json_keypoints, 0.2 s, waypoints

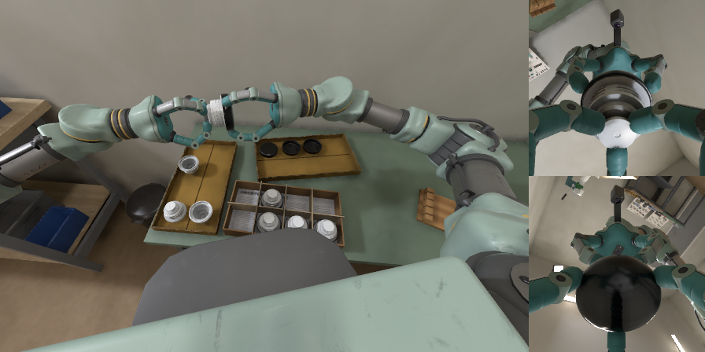R 460 -11 330, 0 100 0, -100 0 0, 68, tips 0 -40 145, 37 22 146, -37 21 146. L 459 34 330, 0 -100 0, 100 0 0, 23, tips 0 19 131, 16 -10 130, -17 -10 130. Base. Camera 98 -14 592, 57 -11 -81, -19 -98 0
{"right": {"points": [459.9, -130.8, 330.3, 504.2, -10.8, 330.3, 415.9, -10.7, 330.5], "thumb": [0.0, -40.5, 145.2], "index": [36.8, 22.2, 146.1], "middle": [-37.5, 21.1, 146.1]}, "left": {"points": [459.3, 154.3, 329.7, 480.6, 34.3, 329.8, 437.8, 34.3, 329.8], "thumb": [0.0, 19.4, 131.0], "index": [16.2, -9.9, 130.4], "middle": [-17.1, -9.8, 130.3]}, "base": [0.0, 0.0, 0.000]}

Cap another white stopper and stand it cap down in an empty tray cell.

{"right": {"points": [460.3, -133.3, 330.7, 504.7, -13.5, 330.6, 417.0, -13.1, 330.8], "thumb": [0.0, -42.0, 145.2], "index": [37.9, 22.7, 146.1], "middle": [-39.0, 21.6, 146.1]}, "left": {"points": [459.4, 156.6, 329.8, 473.1, 36.6, 329.9, 445.6, 36.6, 329.9], "thumb": [0.0, 4.7, 121.4], "index": [-2.3, 1.5, 115.7], "middle": [2.0, 1.2, 115.6]}, "base": [0.0, 0.1, 0.000]}
